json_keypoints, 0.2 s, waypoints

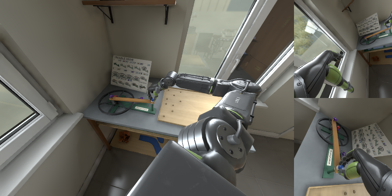R 393 -475 142, 0 -2 -100, 100 7 0, 11, tips 15 34 125, 23 60 125, 7 60 126, -10 41 65, -21 39 58. L 205 270 500, 24 -11 -97, -86 43 -26, 96, tips 15 12 123, 21 -106 124, 4 -106 125, -13 -107 122, -28 -104 102. Base. Head -48 42. Camera 75 -63 616, 50 -55 -67, -74 -67 0
{"right": {"points": [393.1, -472.9, 261.7, 377.6, -475.8, 141.7, 408.6, -473.7, 141.7], "thumb": [14.8, 33.8, 125.0], "index": [23.3, 59.6, 125.4], "middle": [6.7, 60.2, 125.8], "ring": [-9.8, 40.6, 64.8], "little": [-20.9, 39.2, 58.4]}, "left": {"points": [176.8, 283.3, 615.5, 155.1, 295.3, 484.5, 255.4, 245.5, 514.6], "thumb": [15.1, 12.0, 123.1], "index": [21.1, -105.7, 124.2], "middle": [4.0, -106.2, 125.3], "ring": [-12.6, -106.9, 121.5], "little": [-28.2, -104.4, 102.2]}, "base": [0.0, 0.0, 0.000], "head": [-0.836, 0.734]}

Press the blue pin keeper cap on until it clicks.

{"right": {"points": [393.1, -473.0, 262.9, 383.2, -475.5, 143.0, 403.1, -474.1, 143.0], "thumb": [14.9, 37.5, 124.1], "index": [23.0, 59.1, 125.6], "middle": [6.6, 58.1, 125.1], "ring": [-9.9, 40.9, 64.7], "little": [-21.2, 39.2, 58.9]}, "left": {"points": [177.1, 283.2, 615.4, 155.3, 295.3, 484.5, 255.7, 245.5, 514.6]}}
